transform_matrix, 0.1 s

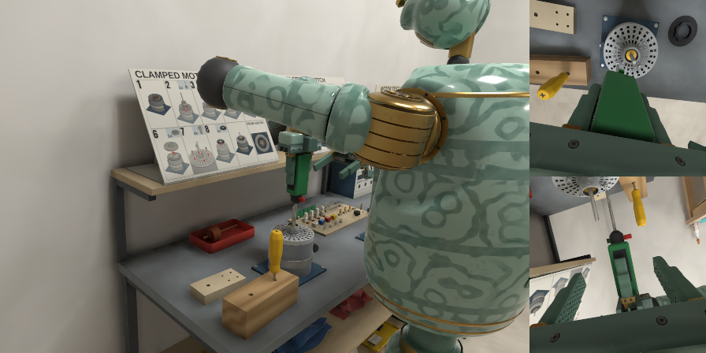R 362 -95 290, 12 93 -36, -99 13 1, 85. L 378 27 284, -1 1 -100, -12 -99 0, 43. Base. Camera -194 779 548, 65 -71 -27, -73 -68 5
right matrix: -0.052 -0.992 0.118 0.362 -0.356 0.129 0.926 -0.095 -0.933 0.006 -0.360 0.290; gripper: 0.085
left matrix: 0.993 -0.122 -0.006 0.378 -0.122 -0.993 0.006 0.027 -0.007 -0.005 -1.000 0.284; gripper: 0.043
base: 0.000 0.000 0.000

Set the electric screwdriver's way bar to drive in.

right matrix: -0.052 -0.992 0.119 0.362 -0.356 0.129 0.926 -0.095 -0.933 0.006 -0.360 0.291
left matrix: 0.993 -0.121 -0.007 0.378 -0.121 -0.993 0.005 0.027 -0.007 -0.004 -1.000 0.278; gripper: 0.033
